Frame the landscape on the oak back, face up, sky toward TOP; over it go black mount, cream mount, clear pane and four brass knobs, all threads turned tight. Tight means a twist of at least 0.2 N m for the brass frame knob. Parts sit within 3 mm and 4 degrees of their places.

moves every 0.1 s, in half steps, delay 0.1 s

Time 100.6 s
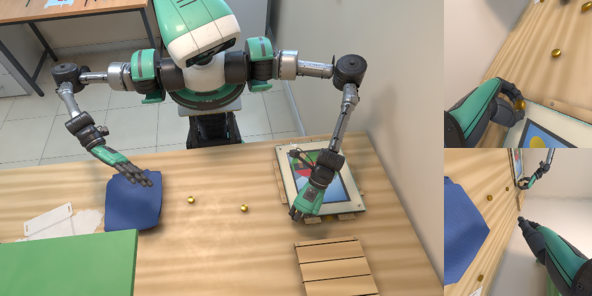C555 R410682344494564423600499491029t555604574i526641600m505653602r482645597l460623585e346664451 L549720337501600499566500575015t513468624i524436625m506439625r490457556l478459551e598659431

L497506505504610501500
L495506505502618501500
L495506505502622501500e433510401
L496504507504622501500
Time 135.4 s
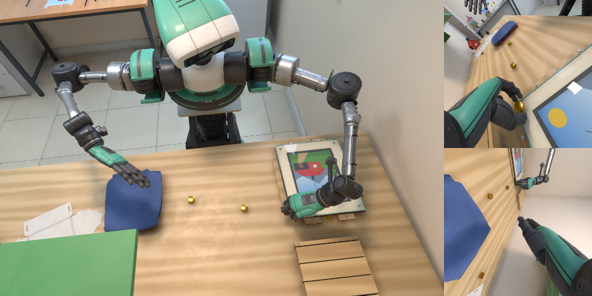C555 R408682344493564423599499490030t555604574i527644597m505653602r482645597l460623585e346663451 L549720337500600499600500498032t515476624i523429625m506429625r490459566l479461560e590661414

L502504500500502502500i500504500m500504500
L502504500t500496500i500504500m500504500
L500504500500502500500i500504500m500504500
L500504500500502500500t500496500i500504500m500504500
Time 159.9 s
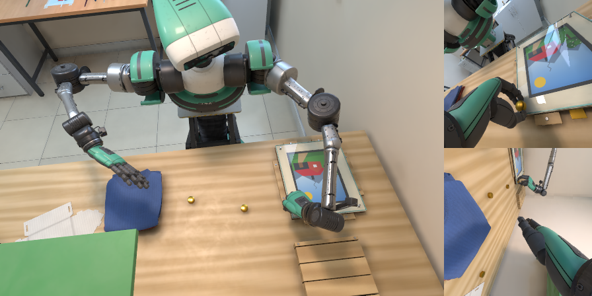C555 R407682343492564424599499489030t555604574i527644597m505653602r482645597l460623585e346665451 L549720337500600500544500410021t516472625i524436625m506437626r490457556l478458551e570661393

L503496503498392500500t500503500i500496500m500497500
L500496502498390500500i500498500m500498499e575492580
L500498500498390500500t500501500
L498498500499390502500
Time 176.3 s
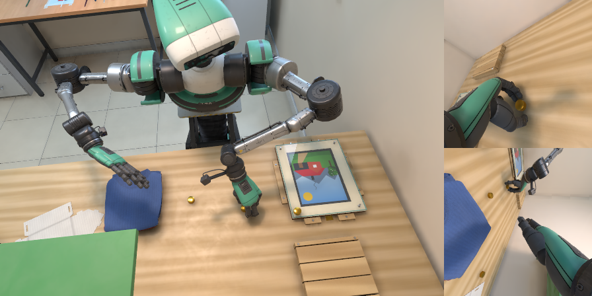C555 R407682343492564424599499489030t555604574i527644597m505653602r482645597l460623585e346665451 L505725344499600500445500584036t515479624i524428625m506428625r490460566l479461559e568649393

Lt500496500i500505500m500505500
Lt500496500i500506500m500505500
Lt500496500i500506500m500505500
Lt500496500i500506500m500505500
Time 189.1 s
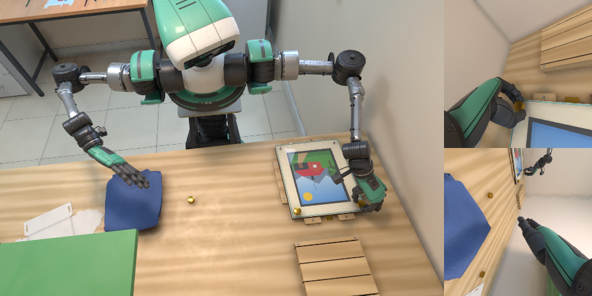C555 R407682343492564424599499489030t555604574i527644597m505653602r482645597l460623585e346664451 L602719340500600501446500584017t516470624i524438625m505437624r490460559l479460554e602663444

L500502502499594502500
L502502501500590502500
L502502501500588502500r499499499l500499498
L502502501500588502500
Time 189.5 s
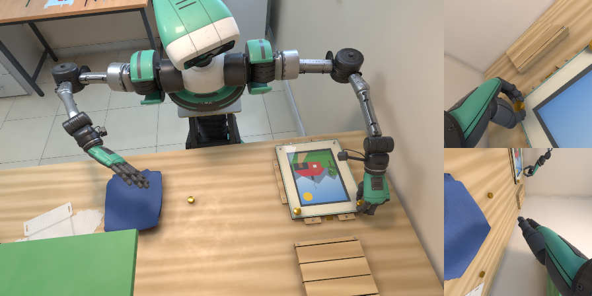C555 R407682344492564424599499489030t555604574i527644597m505653602r482645597l460623585e346664452 L602719341501600500510500600016t515470624i524439625m505437624r491459557l479459553e603665449

L504502501500592502500
L504502501502602501500r500499499e488480417
L504502499500596502500
L501500498499558502500
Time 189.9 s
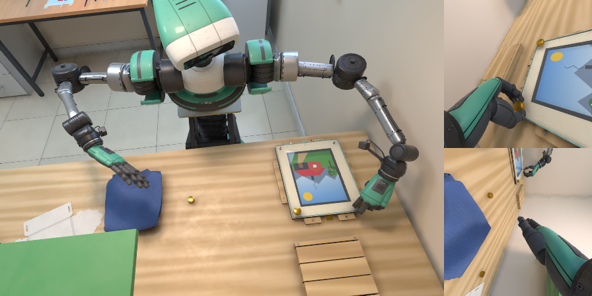C555 R407682344492564424599499489030t555604574i527644597m505653602r482645597l460623585e346664451 L602719341501600500571499571017t516470624i524439625m505437624r490458556l478458551e601662438

hold
hold
L502500500502500500500
hold
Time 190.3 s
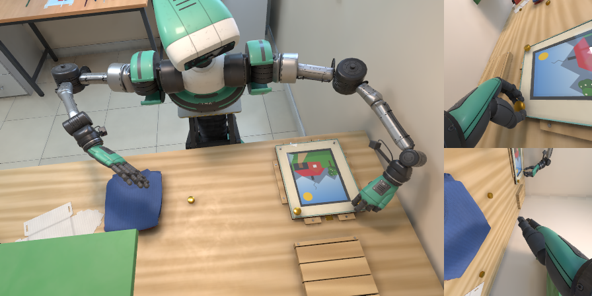C555 R407682344492564423599499489030t555604574i527644597m505653602r482645597l460623585e346665451 L602719341500600499581501558016t516470624i524439625m505438624r490458556l478458551e599662431

hold
Lt499487496i498507498m500505498
L501502498500490500500t500497499i500502499m500501499
L502500500501454498500t500501500i500499500m500499500
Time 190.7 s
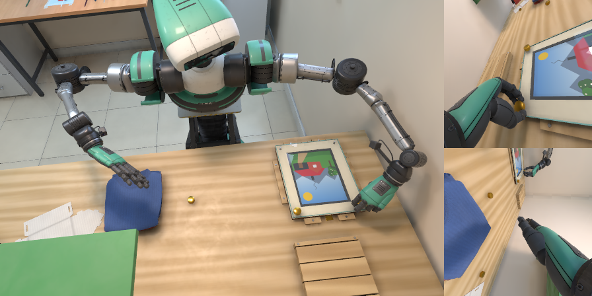C555 R407682344492564424599499489030t555604574i527644597m505653602r482645597l460623585e346665451 L602719341500600499581500558017t516470624i524439625m505438624r490458556l478458551e599661431

L502500500501416498500t500501500i500498500m500499500
L500498502500402500500t500502500i500498500m500498500
L499496502498406500500t500503500i500498500m500498500
L498496500498410499500i500497500m500497500
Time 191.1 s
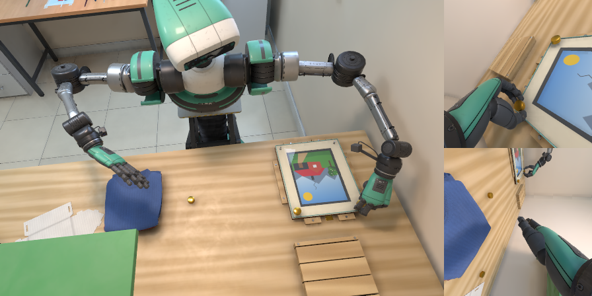C555 R407682343492564424599499489030t555604574i527644597m505653602r482645597l460623585e346665451 L602719341501600501537499593022t516472624i525436626m506435625r490458556l478458551e602664443

L498498499498410499500
L500498498498410500500
L501498498500408500500i500497500r500502503l501502503
L502498500500402498500i499498500r500502506l500502505
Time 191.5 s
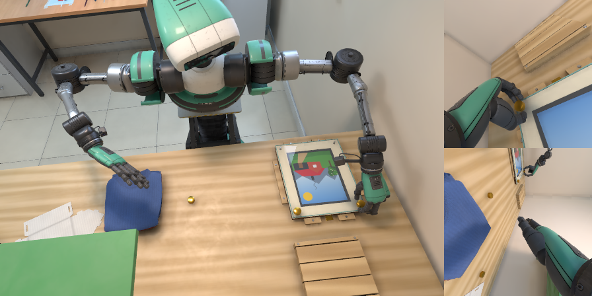C555 R407682343492564424599499489030t555604574i527644597m505653602r482645597l460623585e346665451 L602719341500600500474500597026t516474624i525433626m506432625r490458556l478459551e603666450

L501498498500396498500t499501501m501499501l500501504e497476445
L501498498500390498500l500501502
L502496500500388498500r500500502l500500502e481458406
L502500501501386498500r500500502
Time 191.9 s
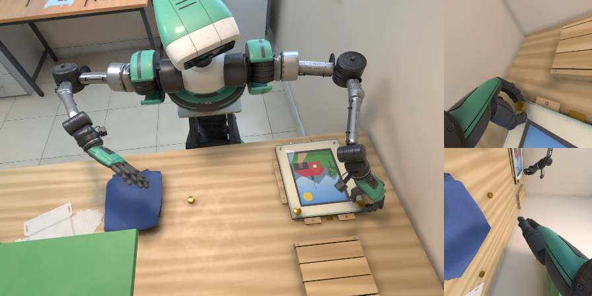C555 R407682344492564424599499489030t555604574i527644597m505653602r482645597l460623585e346664452 L602719340499600499415500553029t515475625i524432626m506431626r490460562l478461555e602662440

L504496499501386498500r500500502l501500502
L502500500502388500500r500500502l501500502
L500502500502388500500r500500502
L499502502502400500500r500500502l500500502e451500417
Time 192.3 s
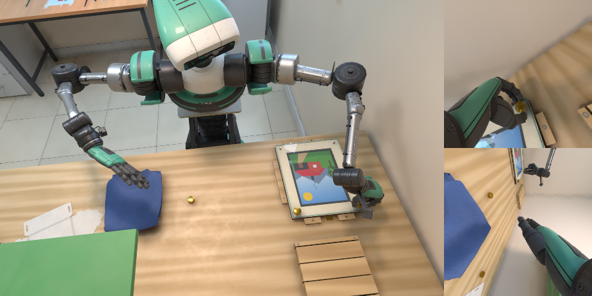C555 R407682343492564424599499489030t555604574i527644597m505653602r482645597l460623585e346665451 L603719340500600498401500485029t515476625i524432626m507431626r490460564l479461558e594657420

L498502500502442500500
L500498500500480500500
hold
hold
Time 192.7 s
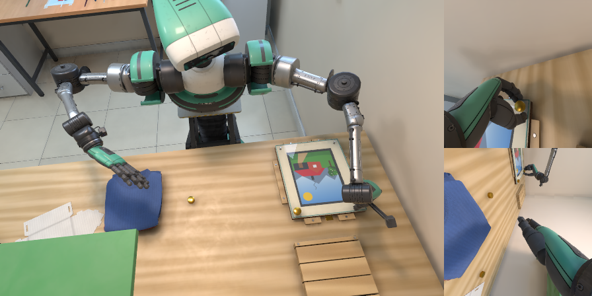C555 R407682343492564424599499489030t555604574i527644597m505653602r482645597l460623585e346665451 L603720340500600499419500442029t515476625i524432626m507431626r490460566l478461560e588657409

Lt500494500i500504500m500505500
L500500500502502500500t500493500i500506500m500506500
Lm500506500
L500500502500510500500t500499500i500506500m500506500
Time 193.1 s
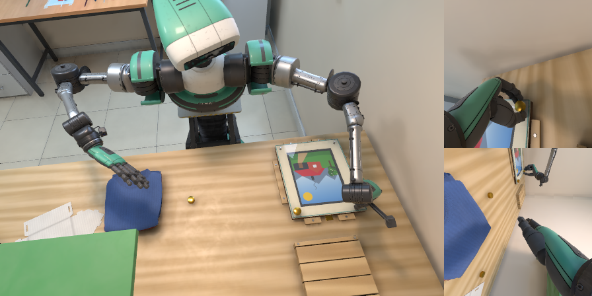C555 R407682343492564424599499489030t555604574i527644597m505653602r482645597l460623585e346665451 L603719340500600500418500442021t515472625i524436626m507436626r490460566l478461560e588657409

L500500502500546500500t500497499i500502500m500502499
L500500500500584500500t501488497i499505499m500505498r500500499l501500499
L498502500500604502500t501479493i499507497m499507496r500500497l501500497
L498500500500610502500t502474491i498511496m499509496e544508594
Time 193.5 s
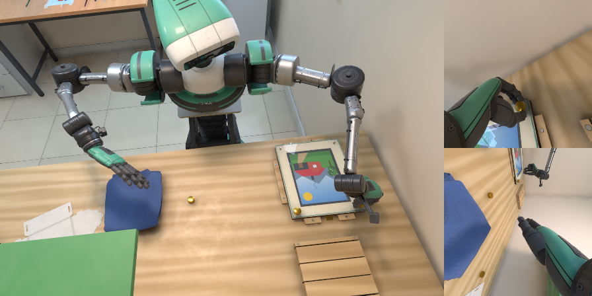C555 R407682343492564424599499489030t555604574i527644597m505653602r482645597l460623585e346665451 L603719340500600500402500480019t516471625i524437626m507438626r490460565l479461559e592657416

L498500500500610502500m499510495r500500497
L500502500500610502500i498512496m500510496r500500497l501500498
L499502502500612502500t501477492l501500498
L499502502500612502500r500500497l500500498
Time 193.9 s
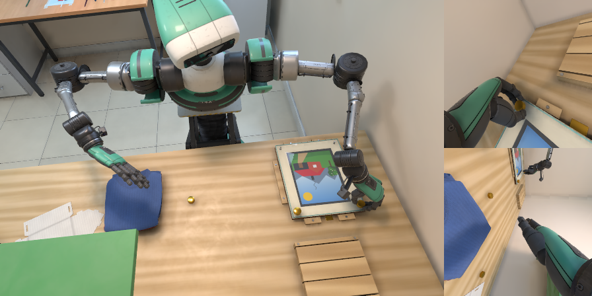C555 R407682344492564424599499489030t555604574i527644597m505653602r482645597l460623585e346663452 L602719340500600500417500556017t516469624i524437626m506438625r490460562l479461556e600660436

L498502500500604502500i498513496r500500497l500500498
L499502502500598502500
L499504502500594502500r500499497l500499498
L500504500500590502500
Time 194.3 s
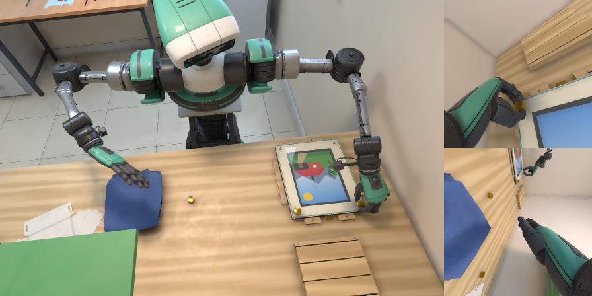C555 R407682344492564424599499489030t555604574i527644597m505653602r482645597l460623585e346664452 L602719341501600500470500595017t515469624i524437626m506438625r490460559l479461554e603664449

L500502500500588502500
L500502500500588502500t501477492r499499499l500499499
L500504502502592501500
L500504502502602501500e488482418
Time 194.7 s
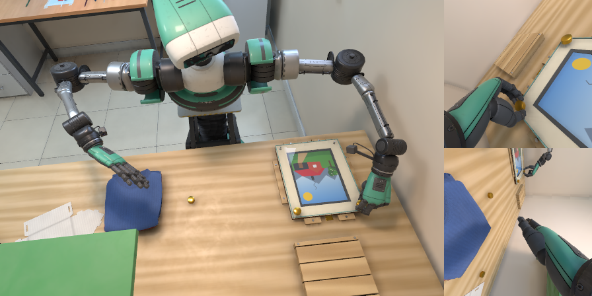C555 R407682344492564424599499489030t555604574i527644597m505653602r482645597l460623585e346664452 L602719341501600500540500592017t515469624i524437626m506438625r490459557l478459552e602664446

L500502500500596502500r500498499l500499499
L500500500500560502500
hold
hold
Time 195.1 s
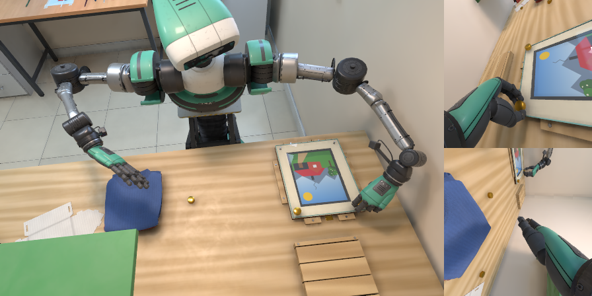C555 R407682343492564424599499489030t555604574i527644597m505653602r482645597l460623585e346664451 L603719341500600499581501558017t516469624i524437626m506439625r490457556l478458551e599661431

hold
Lt500478492m500509496
Lt500481494i498510496m500507497
Lt500491498i499505499m500503499
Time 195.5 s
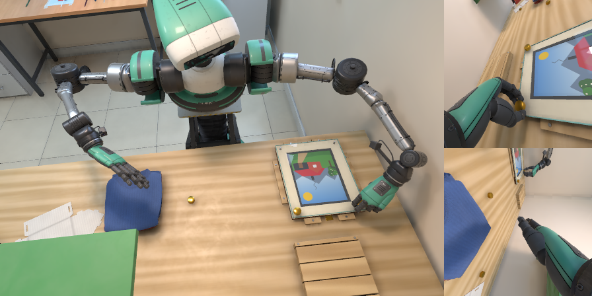C555 R407682343492564424599499489030t555604574i527644597m505653602r482645597l460623585e346664452 L602719341500600499581500558017t515470624i524437626m506438625r490457556l478458551e599661431

L500502500500498500500t501500500i500499500m499500500
L500502500500466500500t500501500i500499500m500499500
L500502502501424498500t500501500i500498500m500498500
L499498504500404498500t500501500i500498500m500498500
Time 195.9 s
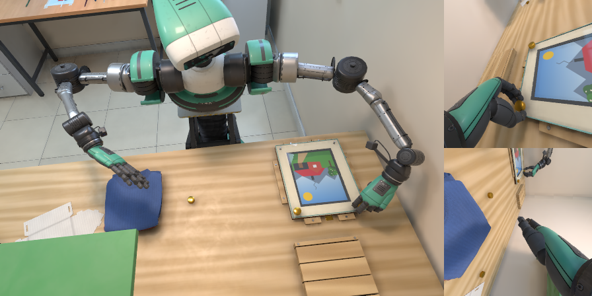C555 R407682343492564424599499489030t555604574i527644597m505653602r482645597l460623585e346664451 L603720341500600500571500571021t515472625i524436626m506437625r490457556l478458551e600661433

L499496502498404499500t501503500i500496500m500497500
L498496500498410500500t500504500i500494500m500496500r500502504l500502504
L498498499498412500500i500497500m501497499r500501503l500501503
L500498498498410500500r500502507l501502506
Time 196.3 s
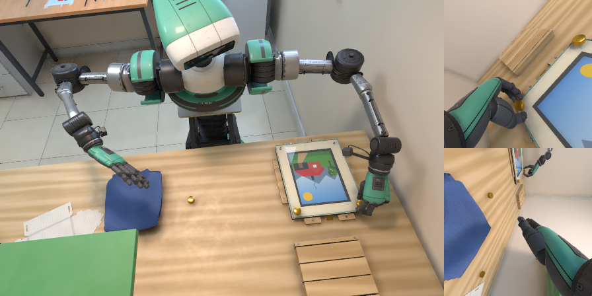C555 R407682343492564424599499489030t555604574i527644597m505653602r482645597l460623585e346664451 L602719341500600500511500599028t515475625i524431626m506432626r490458558l478459553e603665448

L500498498500408498500m501500500r500500504l501500503
L501496498500406498500m500501500r500500504l500500503
L501498498500398498500r500500502l500500502e499480453
L501498498500392498500r500500502
